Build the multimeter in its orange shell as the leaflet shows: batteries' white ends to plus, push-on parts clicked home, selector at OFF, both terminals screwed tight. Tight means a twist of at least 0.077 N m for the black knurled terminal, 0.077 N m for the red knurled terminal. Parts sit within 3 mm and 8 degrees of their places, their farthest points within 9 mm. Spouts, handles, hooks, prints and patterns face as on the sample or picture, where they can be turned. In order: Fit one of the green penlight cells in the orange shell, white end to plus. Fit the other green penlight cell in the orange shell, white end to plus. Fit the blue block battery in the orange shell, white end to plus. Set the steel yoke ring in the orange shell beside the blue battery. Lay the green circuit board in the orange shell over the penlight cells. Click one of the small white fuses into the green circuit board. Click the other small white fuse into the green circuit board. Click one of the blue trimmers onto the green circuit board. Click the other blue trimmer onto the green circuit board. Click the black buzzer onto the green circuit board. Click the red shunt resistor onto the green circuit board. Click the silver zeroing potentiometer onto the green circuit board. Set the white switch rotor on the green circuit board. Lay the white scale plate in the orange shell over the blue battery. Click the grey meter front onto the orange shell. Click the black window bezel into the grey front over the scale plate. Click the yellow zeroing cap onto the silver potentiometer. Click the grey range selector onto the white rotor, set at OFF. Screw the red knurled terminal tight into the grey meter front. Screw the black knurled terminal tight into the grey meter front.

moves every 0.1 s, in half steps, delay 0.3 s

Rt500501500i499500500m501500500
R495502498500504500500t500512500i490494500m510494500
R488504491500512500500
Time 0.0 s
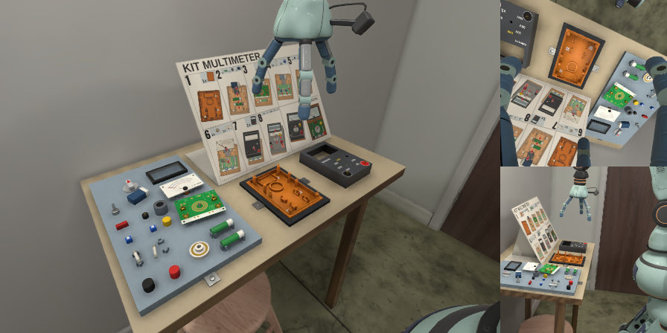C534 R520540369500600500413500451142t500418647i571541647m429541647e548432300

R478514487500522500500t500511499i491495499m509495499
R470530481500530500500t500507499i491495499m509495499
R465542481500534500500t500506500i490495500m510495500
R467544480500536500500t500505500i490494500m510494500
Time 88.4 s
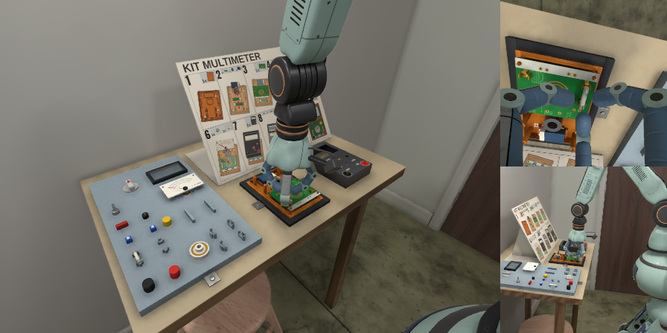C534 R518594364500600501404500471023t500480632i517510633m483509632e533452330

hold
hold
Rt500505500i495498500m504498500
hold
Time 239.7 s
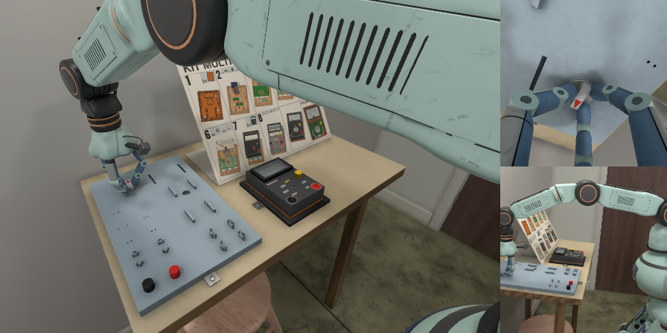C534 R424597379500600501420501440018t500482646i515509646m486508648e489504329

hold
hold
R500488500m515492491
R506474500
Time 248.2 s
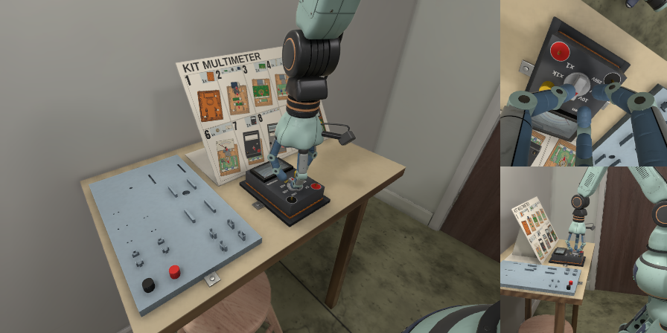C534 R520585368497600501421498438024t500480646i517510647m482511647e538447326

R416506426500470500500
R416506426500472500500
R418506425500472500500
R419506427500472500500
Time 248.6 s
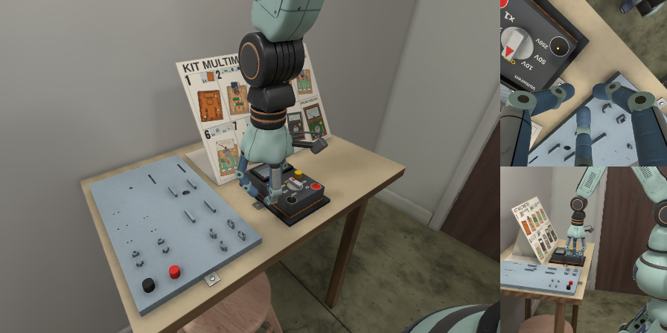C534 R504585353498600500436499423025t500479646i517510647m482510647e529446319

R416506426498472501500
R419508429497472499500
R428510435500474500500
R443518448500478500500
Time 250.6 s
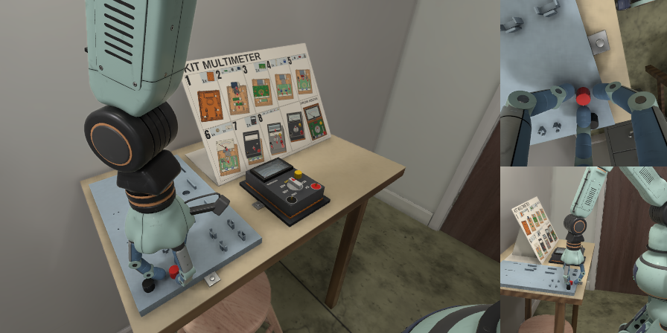C534 R467597320500600500478500403025t500479646i518510647m482510647e503456307

Rt500505500i496497500m505497500
hold
Rt500505500i496497500m505497500
Rt500505500i495497500m505497500
Rt500505500i495497500m505497500
Rt500501499i497499498m503498498
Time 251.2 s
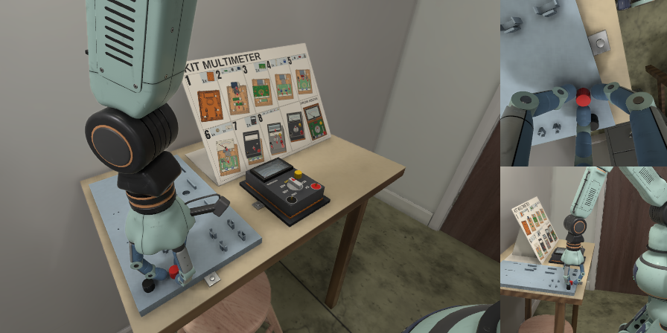C534 R467597320500600500478500403019t500483647i515509647m485509647e503456307

Rt500505497i492496495m508495495
Rt500509495i487493492m513493492
Rt500511494i486492492m514492491
Rt500510495i487493493
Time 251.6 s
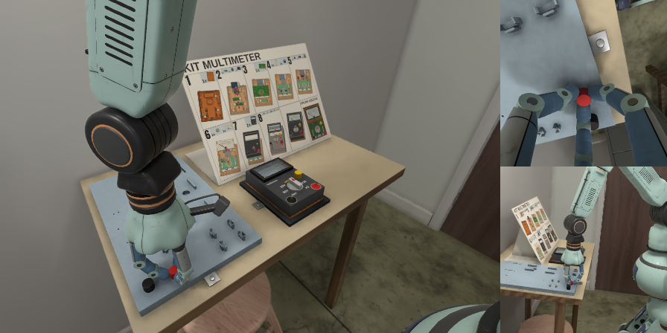C534 R467597320500600500478500403013t500485647i513507648m488507648e503456307

Rm513493492
hold
hold
R505488502
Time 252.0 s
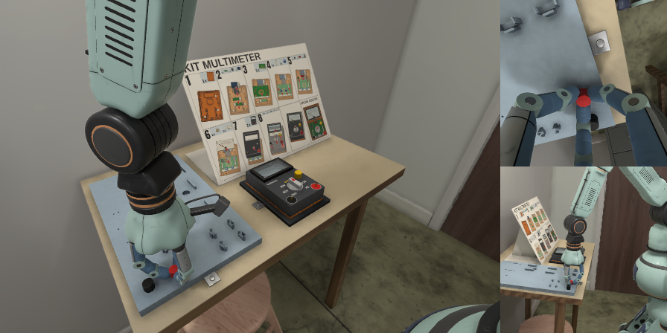C534 R467597320500600500478500403011t500486646i512507646m489506646e503456307

R512478509
R535474526
R558474543
R578478557500498500500
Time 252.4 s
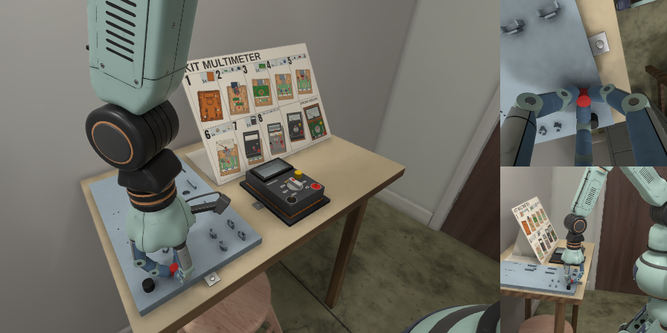C534 R467595320500600500478500403011t500486646i512507646m489506646e503455307

R584484561
R587486565502498499500
R587484565i488492492
R589486564501498497500
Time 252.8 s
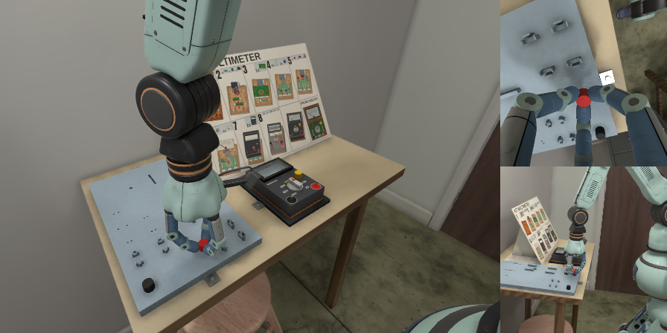C534 R481590330499600500478500402011t500486646i512507646m489506646e512450310

R589486564
R586486563499498498500
R587484565
R587486566502498499500
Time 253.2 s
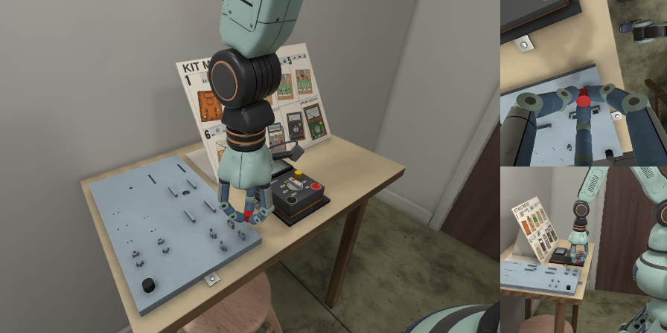C534 R500587344500600500480500402011t500486646i512506646m489506646e524446316

R587486565502498499500
R581488560
R573494555501498497500
R558506543
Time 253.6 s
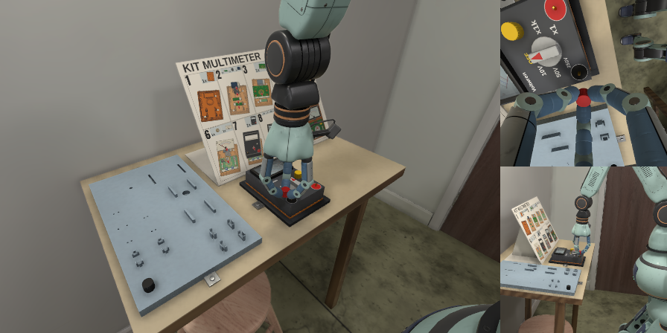C534 R518584358499600500481500402011t500486646i512506646m489506646e535444320

R544514533
R526520518
R510518509
R503510501
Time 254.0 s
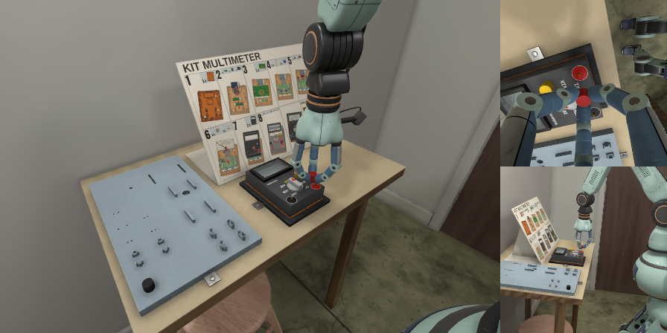C534 R533584369500600500482500402011t500486646i512506646m489506646e543445325

hold
hold
hold
R498502501t500510495i487493493m512492493
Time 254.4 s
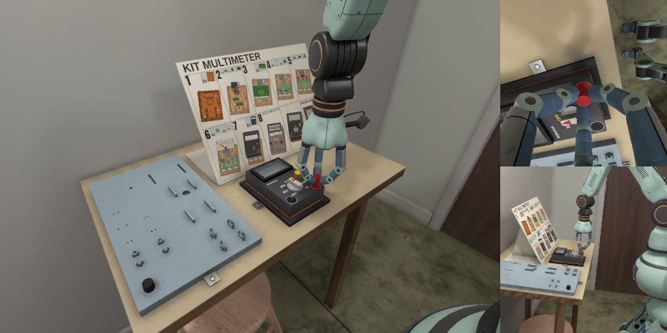C534 R536587370500600500482500402011t500486646i512506646m489506646e544448329

R498504501
R498506501
R500508500
R500510500
R500512500
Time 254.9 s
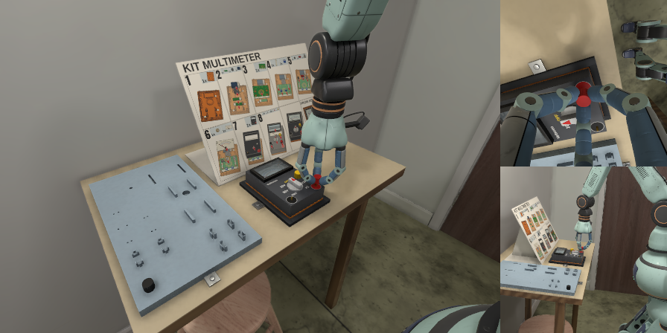C534 R535587370500600500482500402011t500486646i512507646m489506646e544448329

R500512500
hold
R500502500
R500500500
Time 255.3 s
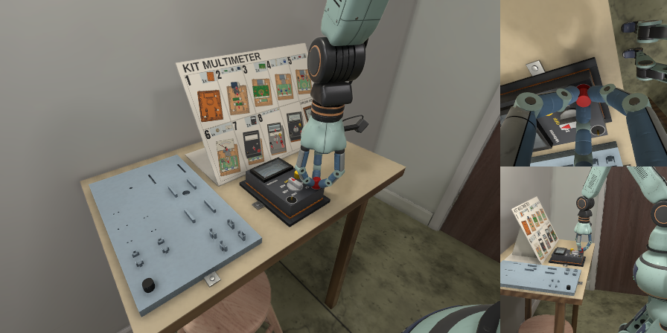C534 R535589370500600500482500402011t500486646i512507646m489506646e543449330

hold
Ri488492493
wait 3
R500500500498516501500t500512494i485490491m515491491
R500500500498536501500t500513493m516491490
R500500500500564500500i484490490
R500500500500590500500
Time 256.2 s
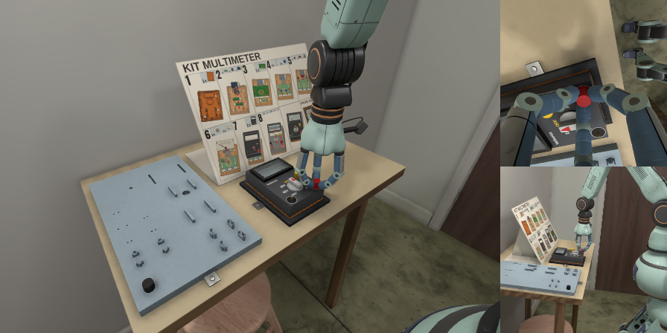C534 R535590370500600500482500402011t500486646i512507646m489506646e543450331

R499500498500600500500
R500500500500602500500
R500500500500602500500
R500500500500604500500
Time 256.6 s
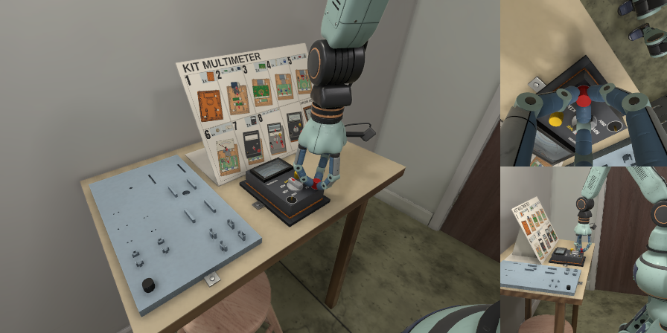C534 R535590370500600500440500420011t500486646i513506646m489506646e543450331

R500500500500600500500
R499500498500600500500
R499500498498602501500
R499500498498604501500
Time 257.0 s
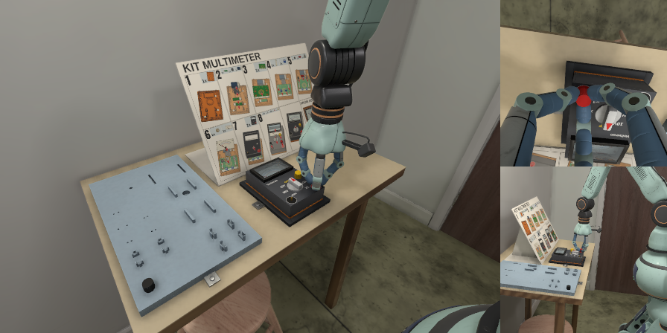C534 R535590371500600500401500484011t500486646i513506646m490506646e543450331

R499500498500604500500
R497500499500602500500
R497500499500602500500
R497500499500602500500
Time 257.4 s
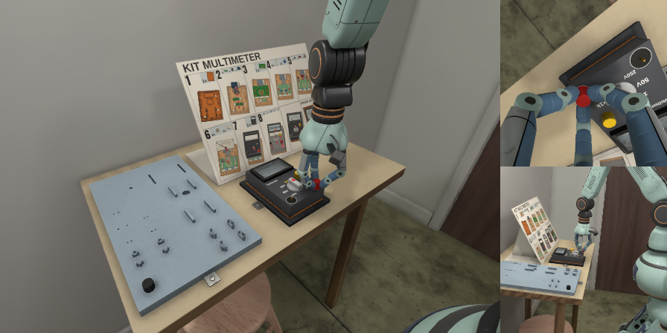C534 R535590371500600500418500557011t500486646i512506646m489506646e543450331

R497500499498602501500
R497500499498602501500
R497500499500604500500
R497500499500602500500
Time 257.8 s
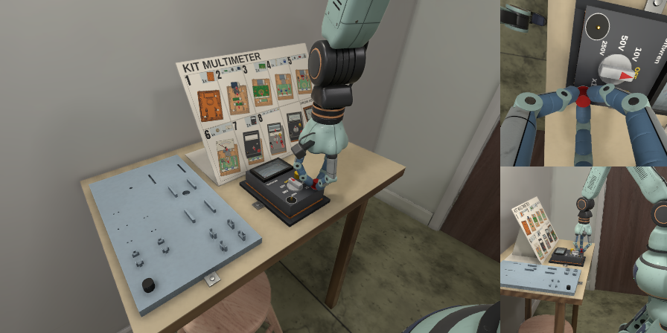C534 R536590370500600500480500598011t500486646i512506646m489506646e543450331

R498500501500604500500
R496500501500602500500
R496500501500602500500
R498500501500604500500
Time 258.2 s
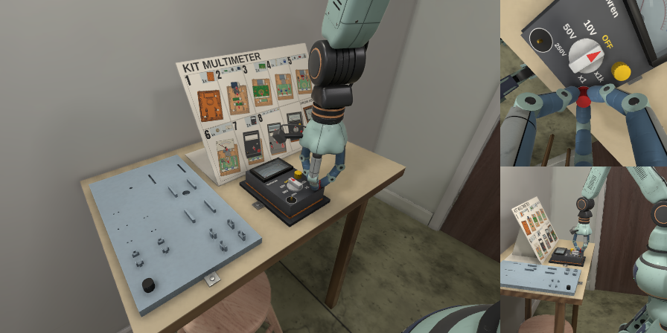C534 R536590370500600500554500584011t500487646i512506646m489506646e543450331

R498500501500602500500
R498500501502602499500
R498500501502602499500
R498500501500604500500
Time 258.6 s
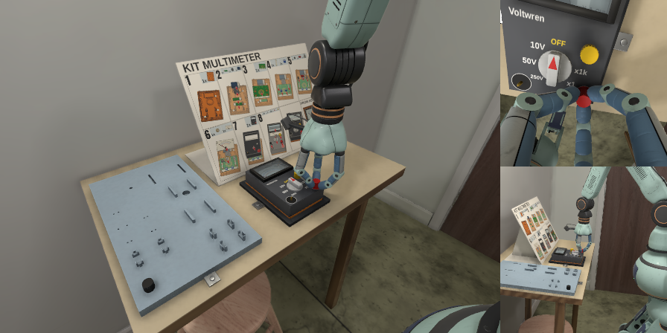C534 R535590370500600499597500523011t500487646i512506646m489506646e543450331

R499500503500602500500
R501500502500598500500i484491490m515489490
R500500500500576500500
R500500500500550500500
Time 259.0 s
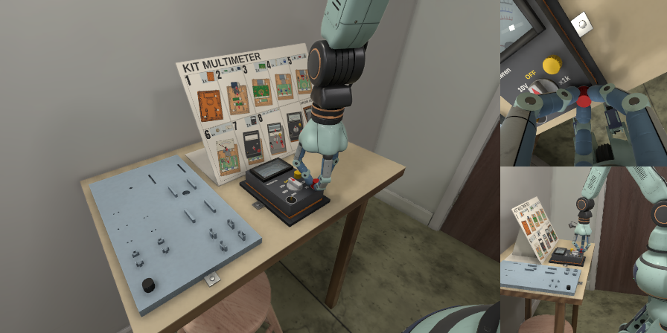C534 R535590370500600500586500449011t500487645i512506646m489506646e543450331

R500498500500526500500
hold
hold
Rt500510495i488493493m512493493
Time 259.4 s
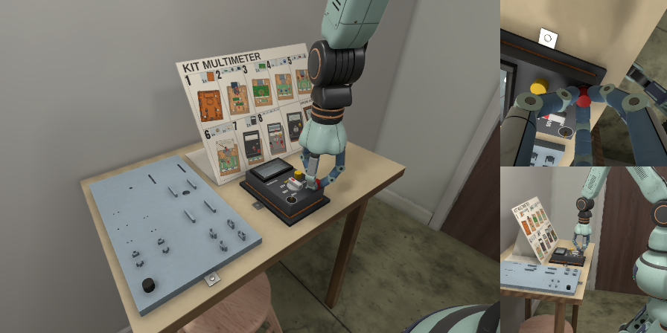C534 R535590370500600500547500412011t500487646i512507646m489506646e543450331

R501496502500498500500t500503498i496497498m504498498
R501496502500488500500t500499500i501500500m499500500
R500498500502474499500t500497500i503502500m497501500
R500498500502442499500t500497500m497501500
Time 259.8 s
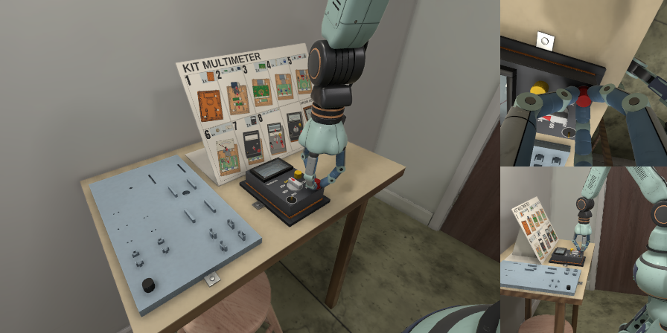C534 R535590370500600500541500409011t500486646i512507646m489506646e543450331

R500498500500410500500
R500500500500398500500t500499500
R500500500500392500500i501500500m498501500
R500500500500392500500t500499500m498502500
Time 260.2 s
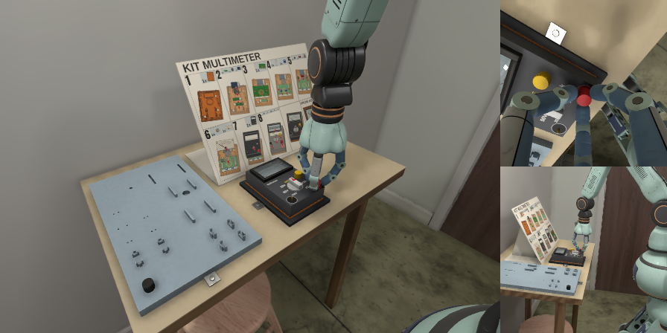C534 R535589370500600500567500426018t500483646i515509646m486507646e543449331

R500500500500394500500i501501500
R500500500500394500500t500498500
R500500500500394500500
R500500500500394500500
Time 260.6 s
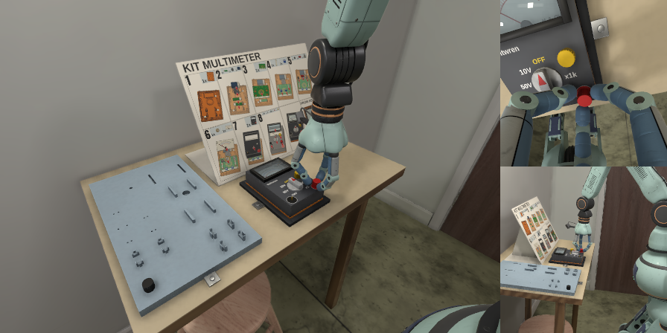C534 R535589370500600500600500497020t500482646i516509646m484508646e543449331

R502500499500394500500t500500501i501500501
R500500500500394500500
R500500500500392500500
R500500500500394500500
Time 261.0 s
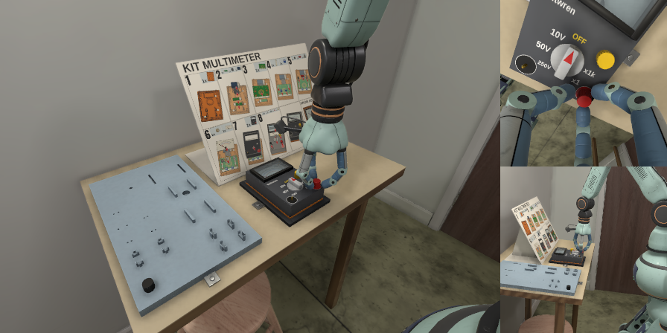C534 R535589370500600500573500569023t500480646i516510646m483509646e543449330

R500500500500394500500
R500500500500394500500
R500500500500394500500
R500500500500394500500
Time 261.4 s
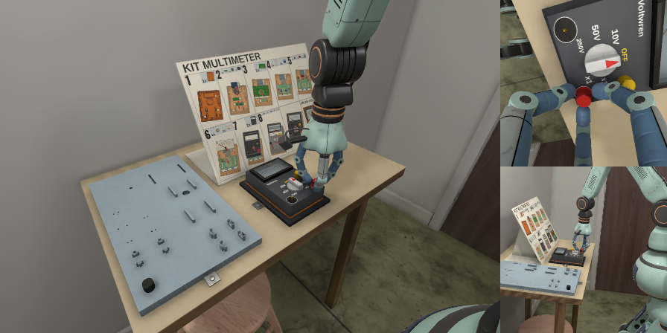C534 R535589370500600500502500600023t500481647i517510647m483509646e543449330

R500500500500392500500
R500500500500394500500
R500502500500392500500i501500500
R500500500502396499500
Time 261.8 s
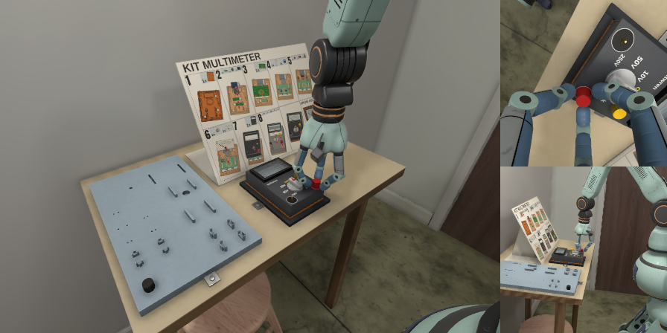C534 R535589370499600500430500571023t500481647i516510647m483509646e544449331

R500500500502394499500
R500500500500394500500
R500500500500394500500
R500500500500392500500
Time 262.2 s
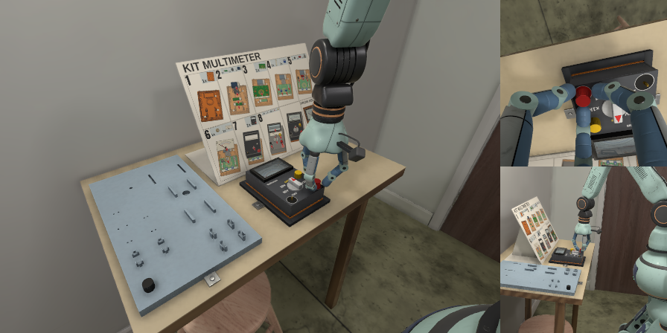C534 R535589370500600500400500499023t500481647i517510647m483509646e544449331

R500500500502396499500
R500500500502394499500
R500500500500400500500
R500500500500420500500
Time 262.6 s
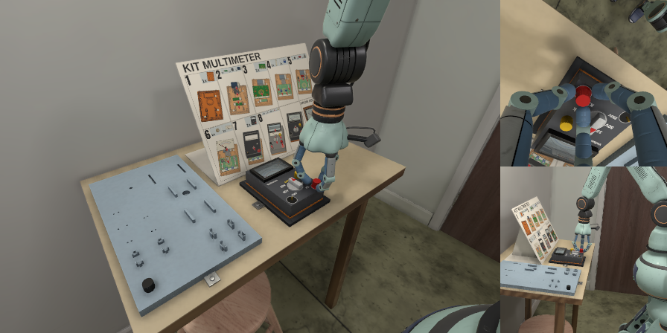C534 R535589370500600500431500428023t500481647i517510647m483509646e544450331

R500500500500448500500m500501500
R499500498500474500500
hold
hold
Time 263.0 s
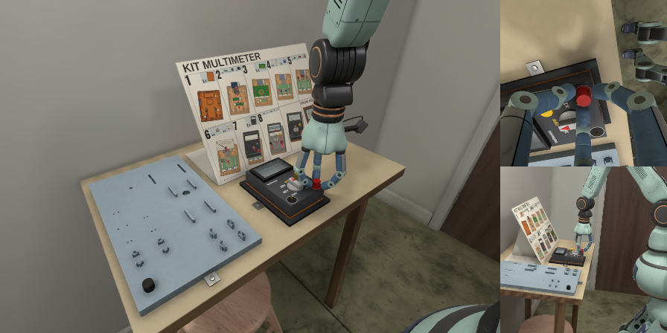C534 R536589370500600500489500401023t500481647i517510647m483509646e544450331

hold
R500500500500506500500t500505500i495497500m504498501
R500500500500514500500m504498500
R500500500500530500500t500505500m504497500
R500500500500548500500t500503498i497499498m503498498
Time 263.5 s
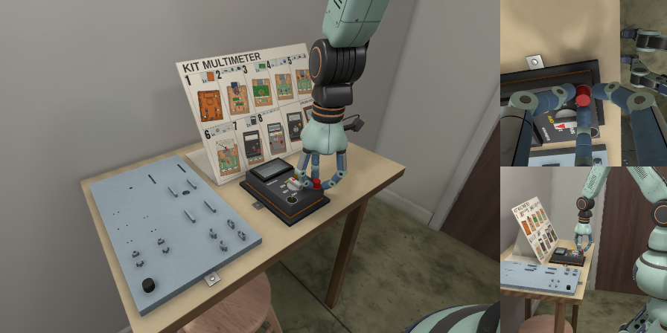C534 R535589370500600500496500400023t500481647i517510647m483510646e543449331

R500500500500572500500t500506496i492496495m507496496
R500500500500594500500t500508496i490495494m509495495
R500500500500604500500t500508496i490494494m509494495
R500498500500602500500t500509496i489493494m510494494
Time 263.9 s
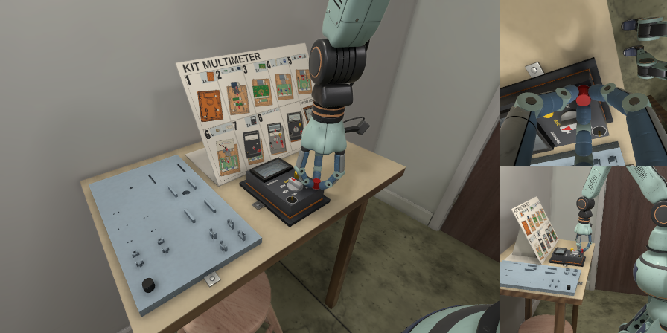C534 R535589370500600500474500403014t500485647i513507647m487507646e543449331

R500498500498604501500t500510495i487492492m512493493
R500498500498602501500t500512494i486491491m513492491
R500498500500606500500i485490491m514491491
R500498500500604500500
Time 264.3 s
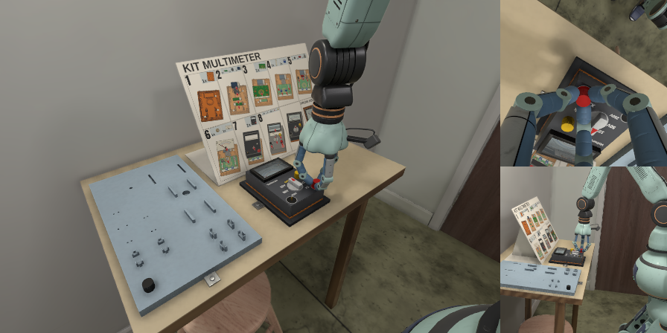C534 R535589370500600500416500446012t500486646i512507646m489507645e543450331

R500500500500604500500
R500500500500606500500
R500498500500606500500
R500498500498604501500
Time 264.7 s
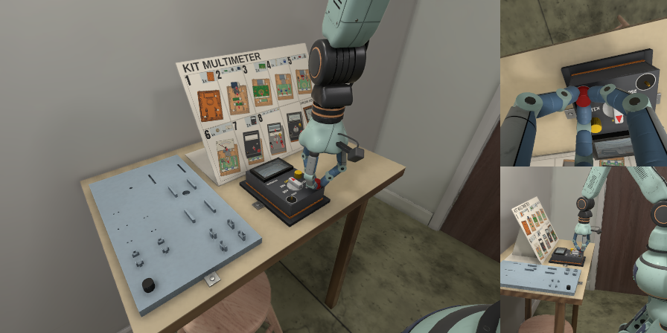C534 R535589370500600500402500519011t500486646i512507645m489507645e543449331

R500498500498604501500
R500498500500604500500
R500498500500602500500
R500500500500604500500
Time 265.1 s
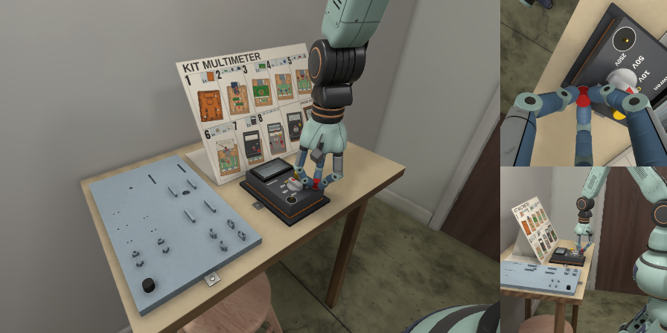C534 R535589370500600500444500583011t500486646i512507646m489507645e543450331

R500500500500602500500
R500498500500604500500
R500498500500606500500
R500500500500604500500
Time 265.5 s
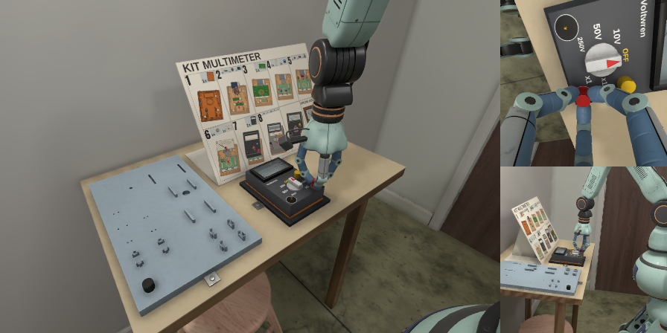C534 R536589370500600500519500598011t500486646i512507646m489507645e543450331

R500500500500604500500
R499498498500606500500
R499498498500604500500
R500498500500604500500
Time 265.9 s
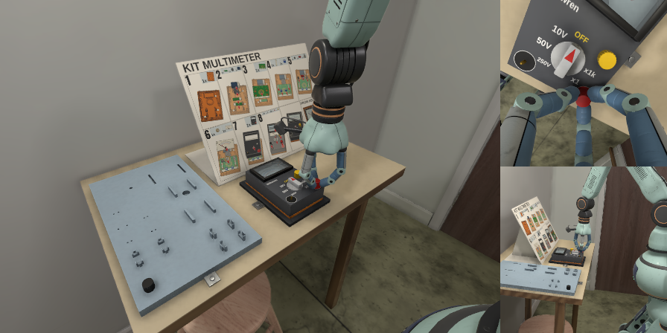C534 R536589370500600500582500557011t500486646i512507646m489507645e543450331

R500498500500602500500i486490491m512491492
R500498500500604500500
R500500500500606500500
R500500500500600500500
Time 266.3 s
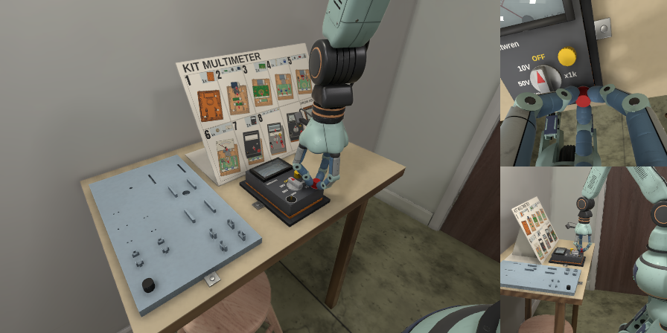C534 R536589370500600500599500483011t500486646i512507646m489507645e543450331

R500498500500578500500
R500498500500550500500
R500498500500526500500t500511495i489491493m510493494
Rt500509496i491493495m507494496
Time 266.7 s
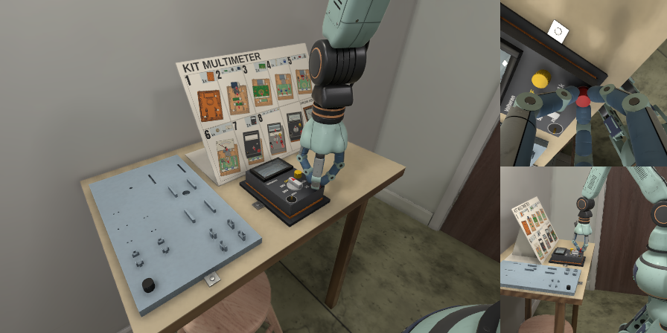C534 R536590370500600500559500419011t500486646i512507646m489506645e543450331

hold
hold
R500500500t500505498i495496497m504497498
R500500500500498500500t500501500i499500500m501500500
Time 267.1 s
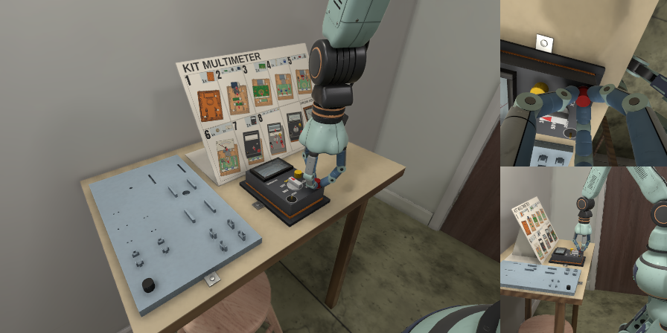C534 R535589370500600500538500407011t500486646i512507646m489506645e543449331

R500500500500488500500t500498500i502501500m498501500
R500498500500472500500t500497500i503501500m497502500
R500500500500440500500m498501499
R500500500500410500500
R500500500500396500500t500499500i501501500m499500500
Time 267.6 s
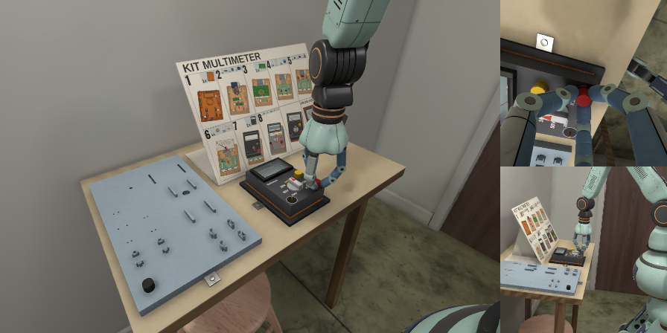C534 R536590370500600500539500408013t500485647i513508646m488507646e543450331

R500500500500394500500t500499500i501501500m498501501
R500500500500394500500t500499500i501501500
R500500500500392500500t500499500i501501500m498501501
R500500500500394500500t500499500
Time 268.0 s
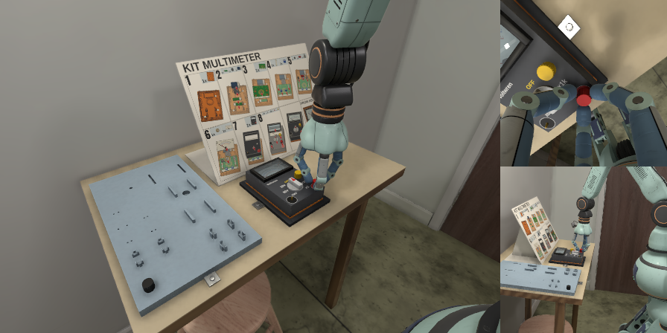C534 R536589370500600500585500447019t500482647i515508646m486508645e543450331

R500500500500394500500m499501501
R500500500500394500500
R500500500500392500500
R500500500500394500500
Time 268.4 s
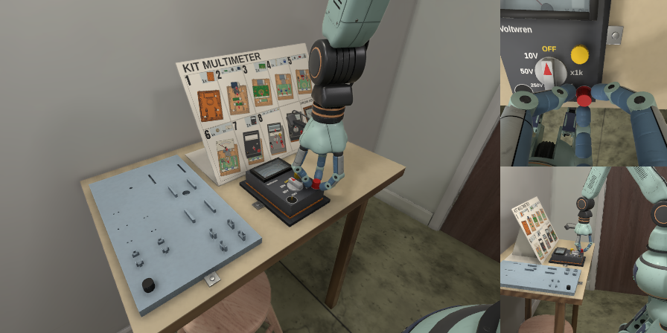C534 R536589370500600500597500525022t500481647i516509646m484509646e543450331

R500500500500392500500
R500500500500392500500
R500500500500394500500
R500500500500394500500
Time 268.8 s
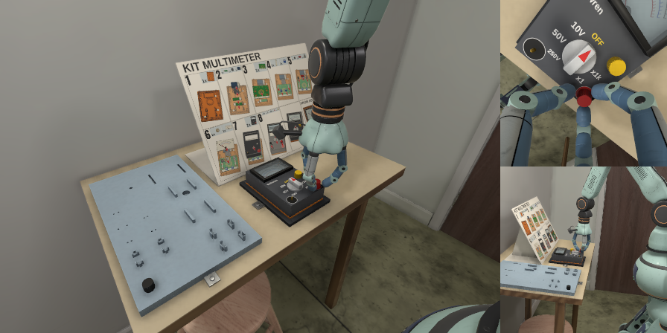C534 R535589370500600500551500586023t500481647i517510646m483510647e543450331

R500500500500392500500
R500500500500392500500
R500500500500394500500
R500500500500392500500
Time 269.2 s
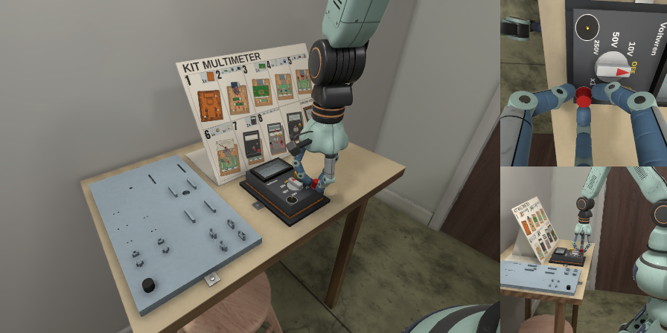C534 R535589370500600500473500596023t500481647i517510646m483510647e543450331

R500500500500394500500i502500501
R500500500500394500500
R500500500500392500500
R500500500500392500500
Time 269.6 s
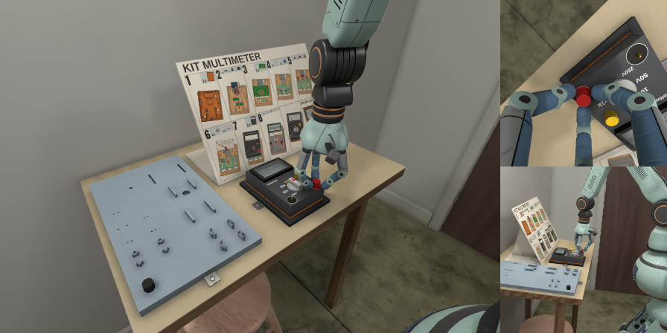C534 R536589370500600500412500547023t500481647i516510646m483510647e543450331

R500500500500394500500
R500500500502394499500
R500500500502394499500
R500500500500394500500
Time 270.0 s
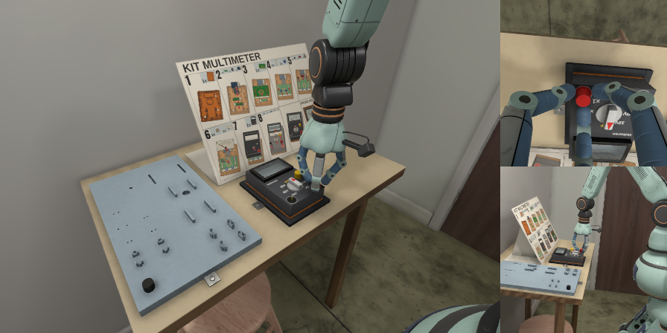C534 R536589370500600500405500470023t500481647i517510647m483510647e543450331

R500500500500398500500
R500500500500422500500
R499500498500450500500
R500500500500474500500m499501500
